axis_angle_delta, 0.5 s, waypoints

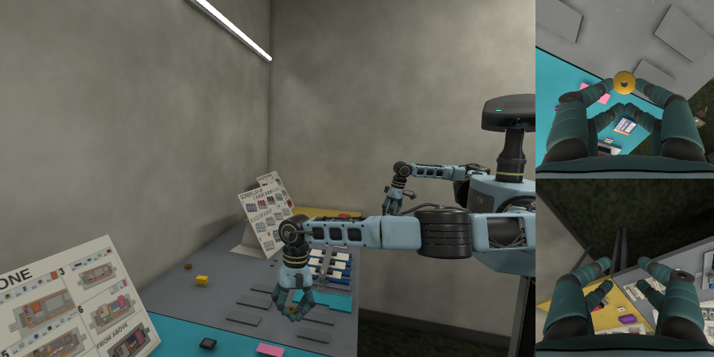R 314 -475 162, 16 -8 -98, 43 90 0, 34, tips 19 -25 131, 19 25 131, -19 25 131, -19 -25 131. L 597 333 75, 0 0 -100, -87 -49 0, 22, tips 19 19 131, 19 -20 131, -19 -7 126, -19 6 127. Base. Camera 454 1002 521, 31 -94 -15, -95 -31 2

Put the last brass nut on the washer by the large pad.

right position: -0.1 -0.4 -0.1; rotation: 0.94 -0.30 -0.19 0.2; gripper: 3.4; thumb: 0.0 0.0 0.0; index: 0.0 0.0 0.0; middle: 0.0 0.0 0.0; ring: 0.0 0.0 0.0
left position: -0.1 -0.4 0.2; rotation: 0.90 -0.37 -0.21 0.2; gripper: 0.8; thumb: 0.0 -1.0 -0.4; index: 0.0 1.6 -0.6; middle: 0.0 0.3 -0.2; ring: 0.0 -0.3 -0.2
base: 0.4 3.4 1.0
